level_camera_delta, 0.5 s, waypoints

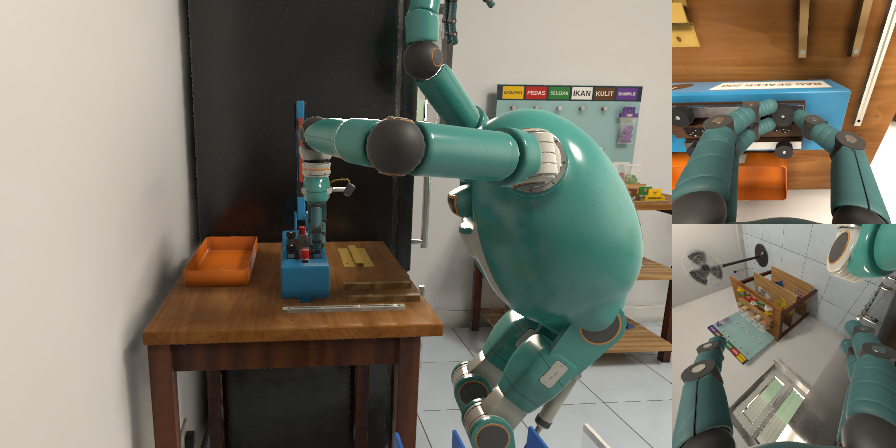R 363 -243 1475, 52 71 47, -72 66 -21, 126, tips 0 -75 146, 12 74 147, -12 74 147. L -40 281 1090, 1 100 0, 2 0 -100, 17, tips 0 18 145, 12 -15 146, -12 -17 146. Base. Camera 381, 0 21 98, 100 -1 0

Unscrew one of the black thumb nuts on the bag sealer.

R500500500 L500500500500488500507t500502500i500496500m500496500 B500500500
